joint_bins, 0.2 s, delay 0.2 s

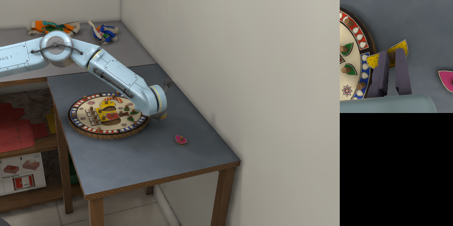R joints 7 71 -41 57 63 96 37, 767 -151 71, 43 61 -66, 81 -58 -1, 11. Torso joints 495. Base. Camera 292 -1278 831, 35 77 -53, 92 -38 6

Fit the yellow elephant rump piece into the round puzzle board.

125 114 135 158 102 137 89 1 128 128 128 128
